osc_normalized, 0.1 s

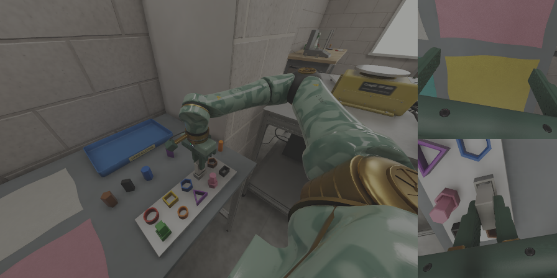R 438 -264 76, 0 0 -100, 100 6 0, 17. L 451 296 180, -1 0 -100, -99 12 1, 110. Base. Camera 183 -60 458, 55 -54 -63, -70 -71 0

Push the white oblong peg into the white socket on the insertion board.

[-0.002, -0.002, -0.015, 0.000, 0.000, 0.000, 1.00, 0.000, 0.000, 0.000, 0.000, 0.000, 0.000, -1.00, 0.000, 0.000, 0.000]
